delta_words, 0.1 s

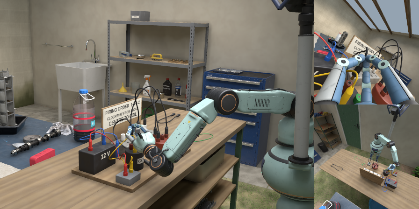R -87 452 1409, -49 -31 81, 87 -8 49, 0, tips 0 -13 147, 4 2 148, -5 1 149. Base. Camera 1491, 1 24 97, 100 -3 0

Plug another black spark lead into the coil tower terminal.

R down 10 tipaway 2 open 60t500537471i457476448m544476447 B500500500
